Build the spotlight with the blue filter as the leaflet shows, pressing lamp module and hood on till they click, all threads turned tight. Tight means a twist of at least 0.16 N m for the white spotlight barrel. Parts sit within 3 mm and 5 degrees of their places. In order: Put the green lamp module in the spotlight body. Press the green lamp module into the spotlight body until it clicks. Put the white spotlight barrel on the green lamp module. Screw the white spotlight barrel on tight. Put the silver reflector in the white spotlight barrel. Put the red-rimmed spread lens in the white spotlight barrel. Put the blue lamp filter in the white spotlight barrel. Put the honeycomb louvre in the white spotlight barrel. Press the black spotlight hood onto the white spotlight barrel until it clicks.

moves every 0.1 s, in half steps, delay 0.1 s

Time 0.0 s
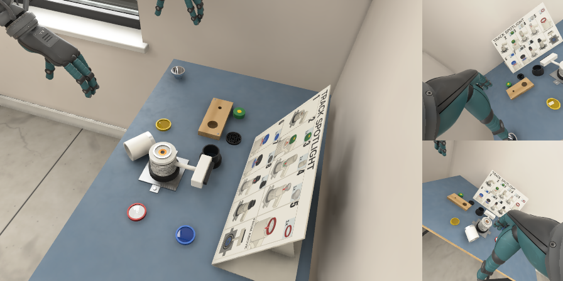C550 R423631405499600500595501470096t515488623i521606624m504606625r487607622e323595365 L482623471500600499405500530096t515512623i521394624m504394625r487393622e417624544

hold
B505500495
B517500482
B533500465
B547501450
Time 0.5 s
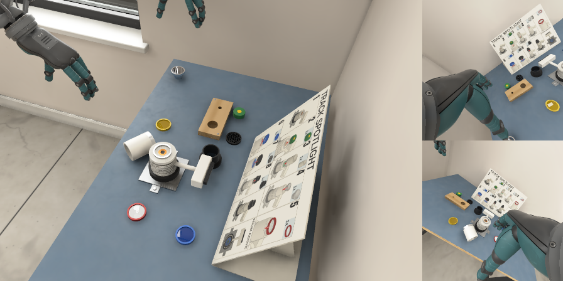C550 R423631402499600500594501466096t515488623i521606624m504606625r487607622e322595365 L484624466500600499406500533096t515512623i521394624m504394625r487393622e421624542

B556503441
B557505440
B551507445
B539507457
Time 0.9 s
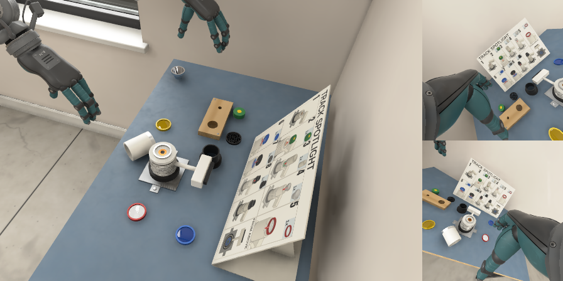C550 R430631384499600501587501452096t515488623i521606624m504606625r487607622e323595365 L501623438500600499412501548096t515512623i521394624m504394625r487393622e448624524

B524505473
hold
hold
hold
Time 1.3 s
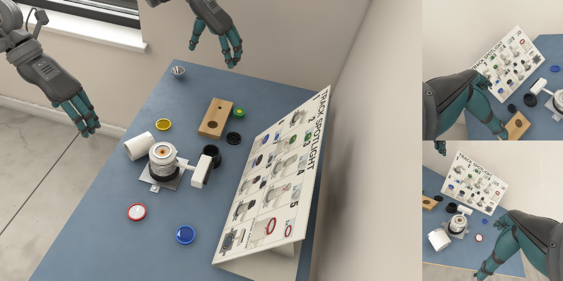C550 R432631378499600501584501446096t515488623i521606624m504606625r487607622e324595366 L506623426500600499416500554096t515512623i521394624m504394625r487393622e462624514

hold
hold
hold
hold
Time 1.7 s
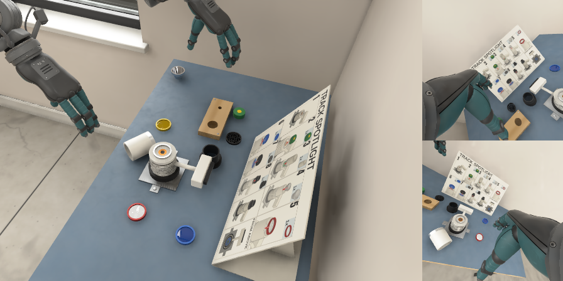C550 R431631378499600501584501446096t515488623i521606624m504606625r487607622e324595366 L505623427500600499416500554096t515512623i521394624m504394625r487393622e461624514

hold
Li501500500r500505501
Lm501500500r500528499
Li502500500m502500500r501560478
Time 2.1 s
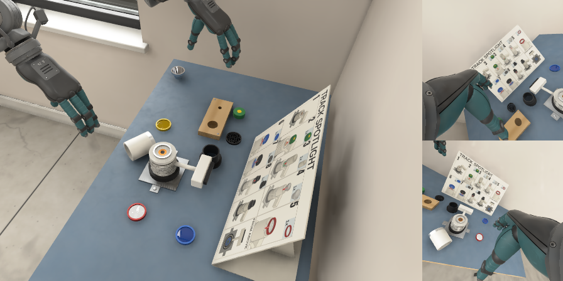C550 R431631378499600501584501446096t515488623i521606624m504606625r487607622e324595366 L505623427500600499416500554096t515512623i522395624m504394625r487403623e461624514

Lr502558452
Lr505532448
Lr502508471
hold
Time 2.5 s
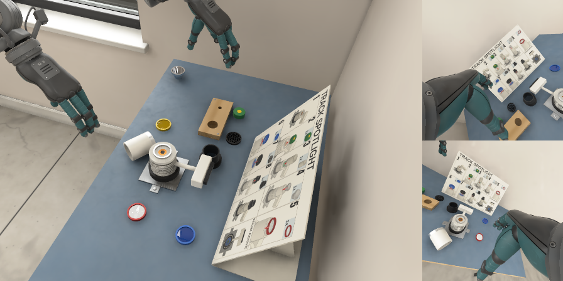C550 R431631378499600501584501446096t515488623i521606624m504606625r487607622e324595366 L505623427500600499416500554096t515512623i523394624m506394625r490460570e461624514

Lr500499496
hold
Ri501500500r500495501
Rm501500500r500472499
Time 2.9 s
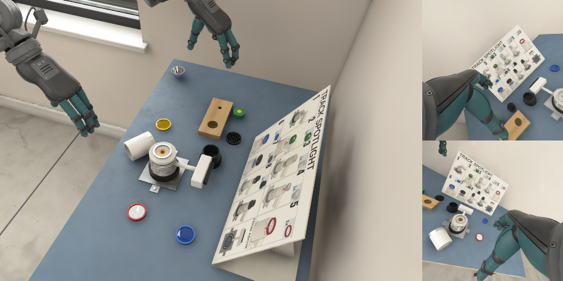C550 R431631378499600501584501446096t515488623i521606624m504606625r487606622e324595366 L505623427500600499416500554096t515512623i523394624m506394625r490459566e461624514

Ri502500500m502500500r501440477
Rr502443452
Rr505469452
Rr502493469
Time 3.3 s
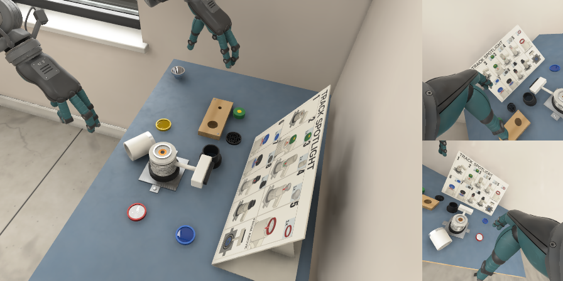C550 R431631378499600501584501446096t515488623i523605624m506606625r490542586e324595366 L505623427500600499416500554096t515512623i523394624m506394625r490459566e461624514

hold
Rr500500495
R502506503503502498500t500505501i500492501m500495500 L510502500500504500500t500491501i500512501m500509500e512496508
R507522509511506489500 L532508502500514500500t500488501i500515501m500512500e538484526
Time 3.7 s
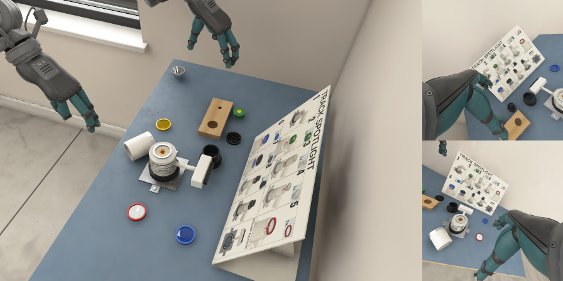C550 R431631378500600501584501445096t515489623i523603625m506605625r490540566e324596366 L505623427500600499416500554096t515510624i523398625m506396625r490459566e462624515

R514542517521510481500t500506501i501493500m500495500 L561518506500526500500t500486501i501513500m500512500e550478537
R518560526529514472500t500505500m500495500 L590532510500540500500t500488500i501504500m500512500
R522570528532516467500t500503500m501500500 L601550515500550500500t500494500i500505500m500505500
R521576529535518464500t500508501i500497501m500496500r500500499 L597566525498556501500t500495500m500505500
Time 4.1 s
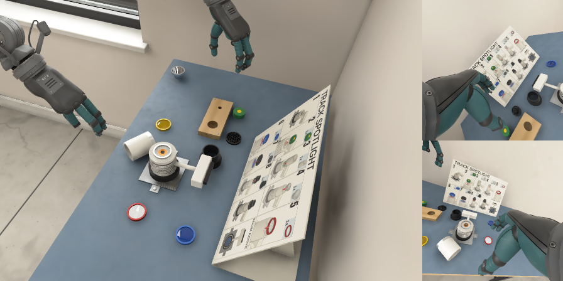C550 R436642384518597519578497438086t515496624i524596625m506599625r490540566e317601376 L521630428500600500433500574068t515494624i524411625m506411625r490459566e472619522

R521576529537518466500t500501500i500500501m500497500r501500500 L577584536498560501500t500492500i500504500m500503500
R517572528537518466500i500501500m500497500r501500500 L552602546498560501500t500498500m500502500
R514566524535518464500r500500501 L528616552500560500500t500490500i500506500m500505500r500500499
R512562521534518466500r499500500 L512620554499560498500t500503500i500501500m500501500r500501500
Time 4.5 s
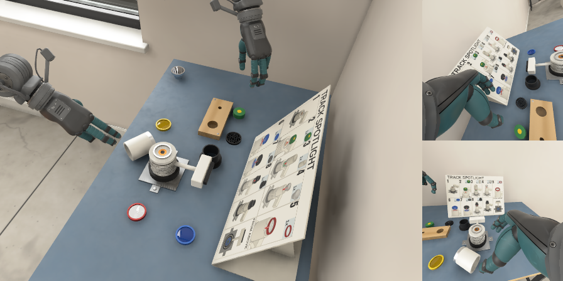C550 R440657390544581538569497427083t515498624i524596625m506596625r491540566e312609392 L533650437499600501470499595058t515489624i524416625m506414625r490459566e477616532

R513562520532516470500 L504616550497556500500i500499500r500500501
R515564519526512475500 L502606542498546501500i500497500r500500501
R511562514518510481500 L501590530500536500500t500502500
R506552508514508486500 L500568516500526500500
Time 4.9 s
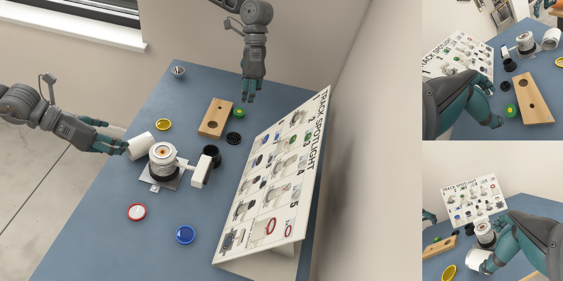C550 R444669395562563547561499421084t515497624i524596625m506596625r490540566e313615403 L534672445499600500504500600062t515492624i524415625m506415625r490460566e477616534

R502538503511506489500 L499548508500518500500
R500520500507504492500 L501524502
R500506500
L500500500502500499500
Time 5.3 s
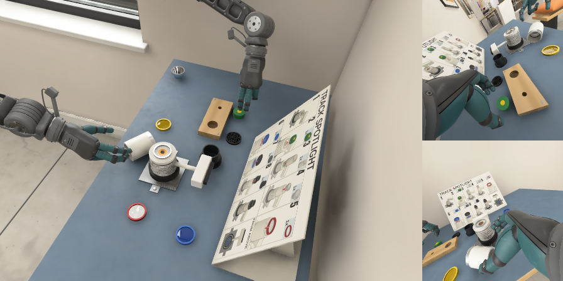C550 R444674395567557548558500419084t515497624i524596625m506596625r490540566e314617404 L534678446499600500512500599062t515492625i524415625m506415625r490460566e477616531

hold
hold
L493516495t500496500i500502500m500502500
L490532490t501482499i499509500m500509499r500500498
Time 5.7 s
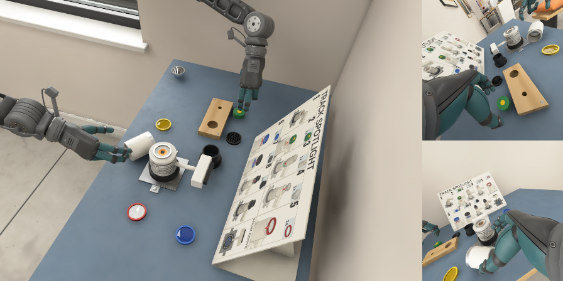C550 R444674395567557548558500419084t515497624i524596625m506596625r490540566e314617404 L534679446500600500512500599061t515491625i524415625m506415625r490460566e477616531

L486540488t500492500i500504500m500504500r500500499
L491538492t501478496i499512499m500512498r500500498
L496536495t500508500i501497500m500497500r500500501
L499530498
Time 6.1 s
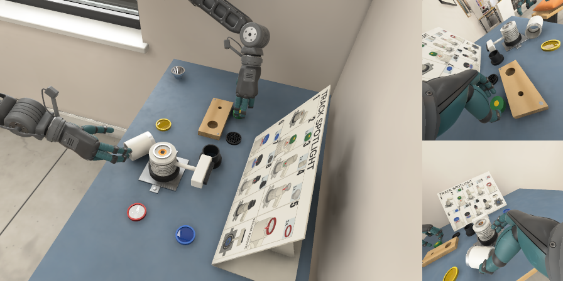C550 R444674395567557548558500419084t515497624i524596625m506596625r490540566e314617404 L532687444500600500512500599034t516474623i523425625m506425624r490460565e476617527

L499518498t499515501
Li500498500
Lt500502500
hold
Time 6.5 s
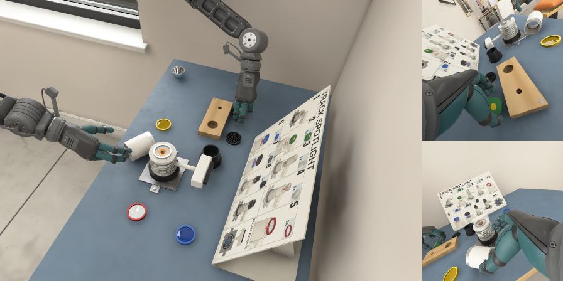C550 R444674395567557548558500419084t515497624i524596625m506596625r490540566e314617404 L531690444500600500512500599055t515489624i524418625m506418625r490460566e475617526

Li500499500
L501488504490508500500t500503500i500496500m500496500
L502468509476520499500
L508458519463530499500i500498500
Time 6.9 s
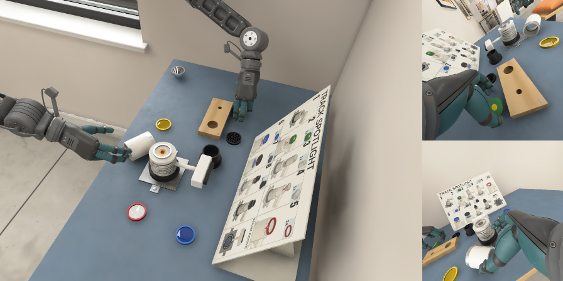C550 R444674395567557548558500419084t515497624i524596625m506596625r490540566e314617404 L532687445500600493518507598060t515491624i524415626m506415625r490460566e475617528

L514460530458534498500
L517470538458532498500
L518478539463530499500
L514488530474520500500
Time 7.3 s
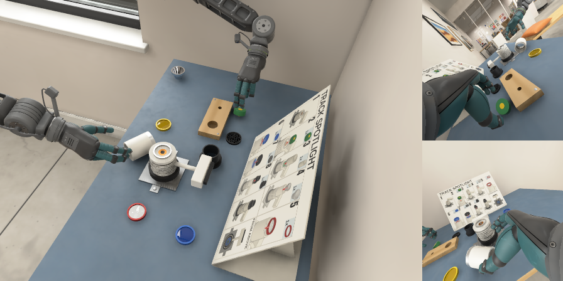C550 R444674395567557548559500419084t515497624i524596625m506596625r490540566e314617404 L535680451497594465540533585062t515491624i524415625m506414625r490460566e477616530

L508494514487510500500
hold
hold
hold
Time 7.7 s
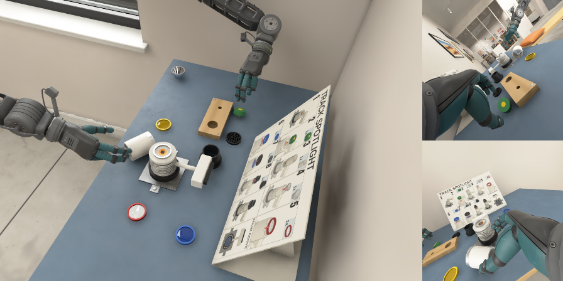C550 R444674395567557548558500419084t515497624i524596625m506596625r490540566e314617404 L535679452495591460544538581062t515491624i524415625m506414625r490460566e479614529

R500500500 L500502497t500498500i500501500m500501500
L495514491500502503500t500494500i500502500m500502500
L490528485498502507500t501481498i499509499m500508499r500500498
L489534483497502510500t500494500i500503500m500503500r499500500
L492534483498502507500t500504500r500500501
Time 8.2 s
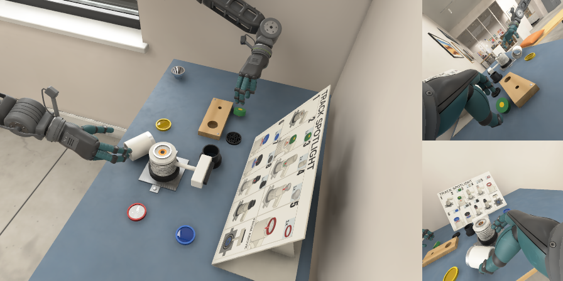C550 R444674395567557548558500419084t515497624i524596625m506596625r490540566e314617404 L534682451492591459544540581051t515484624i524418625m506417625r490460565e480613526

L493530485r500500501
L494526487i500499500
hold
hold
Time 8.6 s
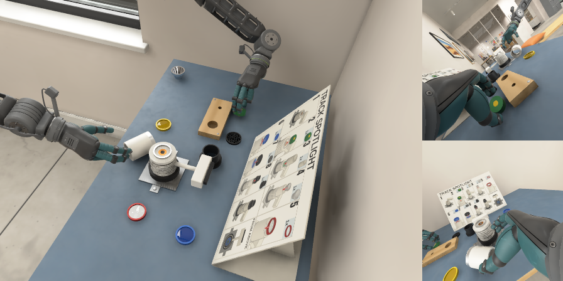C550 R444674395567557548558500419084t515497624i524596625m506596625r490540566e314617404 L533688447489590458543542580053t515487624i524419625m506418625r490460566e484608515

L498502501
Lt500502501
Lt500502501
Lt500494501i500506500m500505501
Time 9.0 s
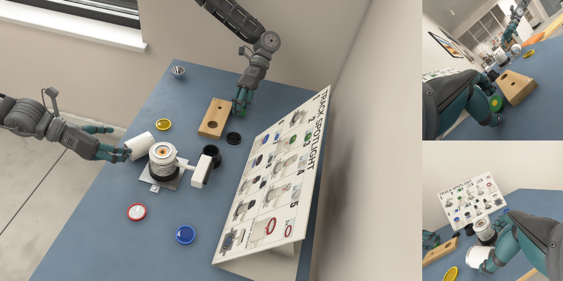C550 R444674395567557548558500419084t515497624i524596625m506596625r490540566e314617404 L533688447489590459543542580053t515487624i524419625m506418625r490460566e483608515

Lt500489500i500512500m500511501
Lt500489500i500512500m500512500
Lt500497499i500502500m500502499
Lt500493498i500502499m500502499r500500498
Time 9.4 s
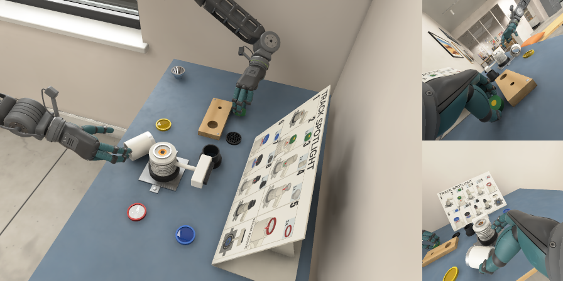C550 R444674395567557548558500419084t515497624i524596625m506596625r490540566e314617404 L532689447489590459543542580036t515479625i524428626m506428625r490460566e483608515

Lt501488498i499504499m500503499r500500497
L502498499i499506499m500505499r500500497
L502482499503500500500t501490498i499507499m500506498r500500497
L502462499504500499500i499508499m500507498r500500497
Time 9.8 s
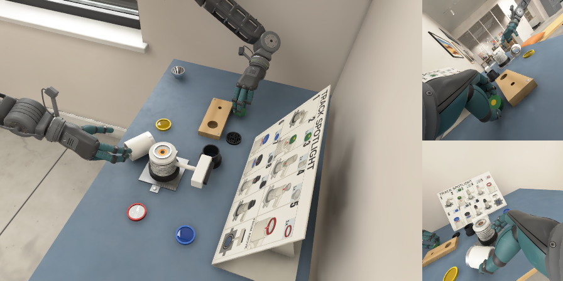C550 R444674395567557548558500419084t515497624i524596625m506596625r490540566e314617404 L533688447489590459543542580034t515476624i524428625m506427625r490460563e484608515

L493446495507502499500t501490498r500500497
L482428481510502497500t501489498i499506499r500500497
L471418464513500497500
L450424443516500495500m500505499r500499497
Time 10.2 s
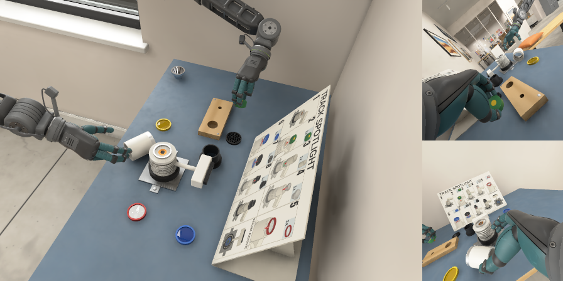C550 R444674395567557548559500419084t515497624i524596625m506596625r490540566e314617404 L530674444491594466544534583033t515477624i524429625m506429625r490460559e478615527

L428440419519502495500
L413458400518502496500
L410472396516502498500r500499499
L408480397515500496500
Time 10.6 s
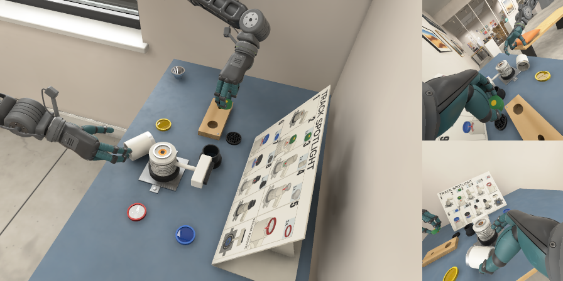C550 R444674395567557548558500419084t515497624i524596625m506596625r490540566e314617404 L516665428494597478546523586033t515477624i523429626m506429625r490459557e475617526

L408482397516500495500
L407484395516502495500
L410484396516502495500
L415484402515500496500
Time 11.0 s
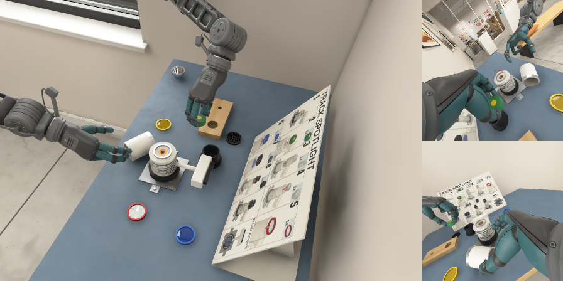C550 R444674395567557548558500419084t515497624i524596625m506596625r490540566e314617404 L494661405497600491547509588033t515477624i523429626m506429625r490458556e471617509

L421484410515500496500
L436488428510502497500
L453492448508502497500
L476498473
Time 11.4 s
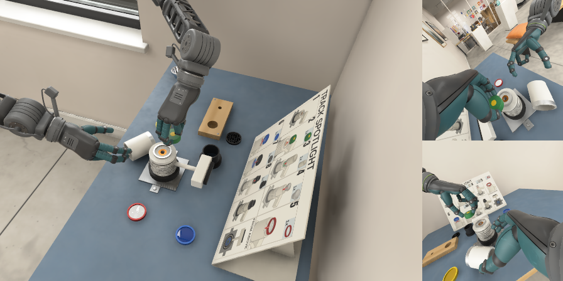C550 R444674395567557548558500419084t515497624i524596625m506596625r490540566e314617404 L480659390500600499548501588033t515477624i523429626m506429625r490458556e468613495

hold
L500500500
hold
hold
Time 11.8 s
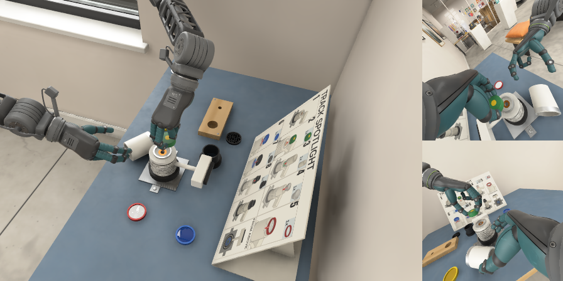C550 R444674395567557548558500419084t515497624i524596625m506596625r490540566e314617404 L479658388500600500548500588033t515477624i523429626m506429625r490458556e467612494

hold
L489514499501500504500e507498505
L477526500499500508500e508500507
L480530501e502502506
L487528500498500504500
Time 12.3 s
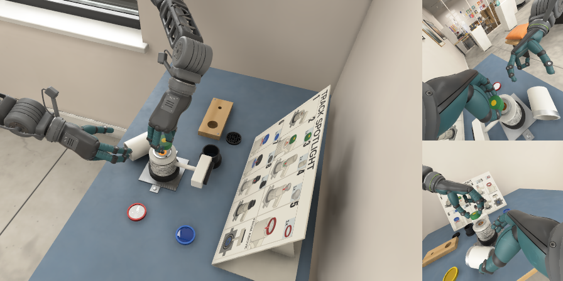C550 R444674395567557548558500419084t515497624i524596625m506596625r490540566e314617404 L476662388496600500548502588033t515477624i523429626m506429625r490458556e468612494

L494526499
L497522500
L500514500
hold
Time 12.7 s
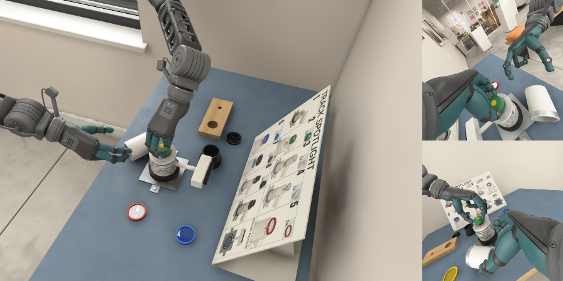C550 R444674395567557548558500419084t515497624i524596625m506596625r490540566e314617404 L475667388495600499548503588033t515477624i523429626m506429625r490458556e467613494

hold
hold
hold
Lt500492498i500504499m500504499r500499500
Lt500497500i500501500m500501500r500499500
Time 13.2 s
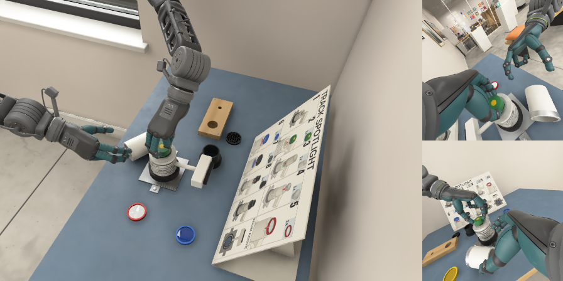C550 R444674395567557548558500419084t515497624i524596625m506596625r490540566e314617404 L475667388496600499548503588033t515477624i524429626m506429625r490458556e467613494

Lt500501500i500499500m500499500r500501500
Lt500503500i500497500m500497500r500501500
Lt500505500i500495500m500495500
L500502500t500506500i500494500m500493500r500501504
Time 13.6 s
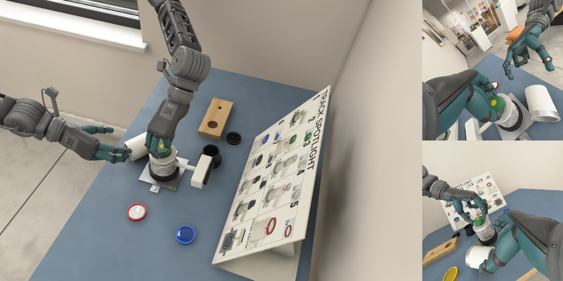C550 R444674395567557548558500419084t515497624i524596625m506596625r490540566e314617404 L475667388496600499548503588038t515479624i524427626m506426625r490458556e467613494

Li500496500m500497500r500502506
Lt500502500r500501507
Lr500500506
Lr500500504
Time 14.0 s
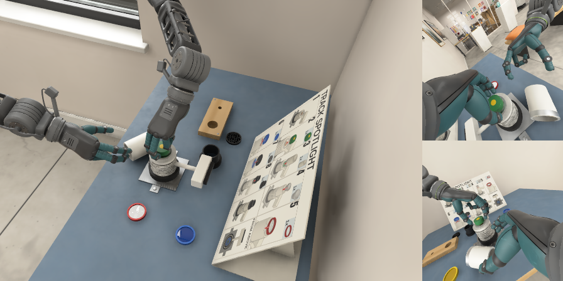C550 R444674395567557548558500419084t515497624i524596625m506596625r490540566e314617404 L475667388496600499548503588047t515484625i524422626m506422625r490460563e467613494

L500498500
hold
L500496500
L501486502
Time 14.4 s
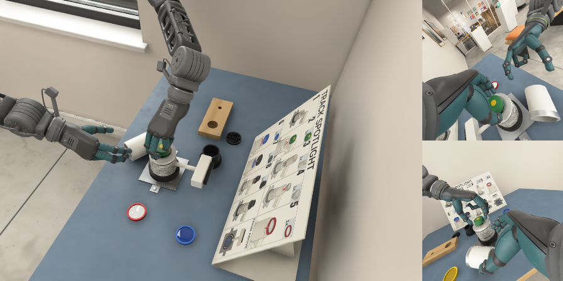C550 R444674395567557548558500419084t515497624i524596625m506596625r490540566e314617404 L475667388496600499548503588048t515484625i524422626m506422625r490460566e467613494

L505474506
L512478521
L520490535
L517504535
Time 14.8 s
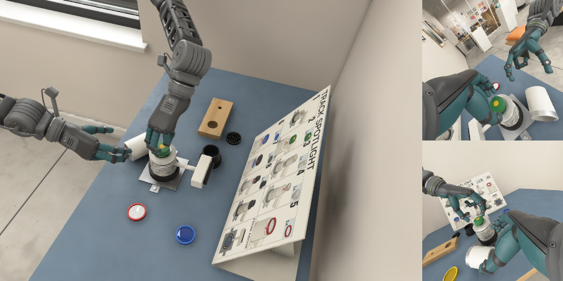C550 R444674395567557548558500419084t515497624i524596625m506596625r490540566e314617404 L477663391496600499548503588048t515484625i524422626m506422625r490460566e469614498

L513508523
L506506511
hold
hold
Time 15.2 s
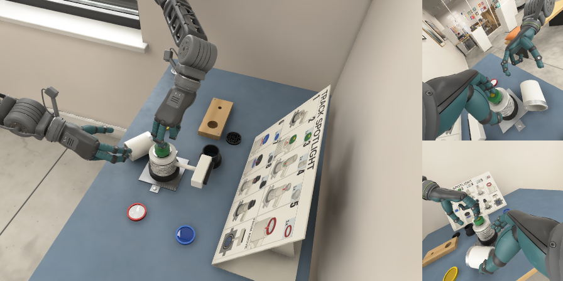C550 R444674395567557548558500419084t515497624i524596625m506596625r490540566e314617404 L479664395496600499548503588048t515484625i524422626m506422625r490460566e470615501

hold
hold
L500506500
L500512500
L499516498
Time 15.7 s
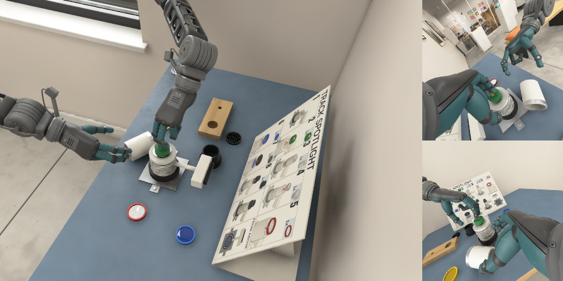C550 R444674395567557548558500419084t515497624i524596625m506596625r490540566e314617404 L479665395496600499548503588047t515484625i524422626m506422625r490460566e470615501

L498516501m501500500
L500520503
L501522504
L499524506i499500500m500498501
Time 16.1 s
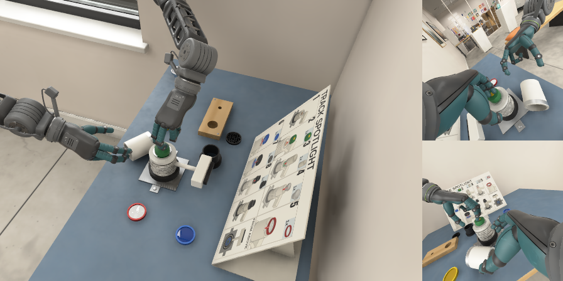C550 R444674395567557548558500419084t515497624i524596625m506596625r490540566e314617404 L479666394495600497548505588047t515484625i524422625m507424624r490460566e469615500

L499524506
L501524507m500497502
Lm500496502
hold
Lm500495503
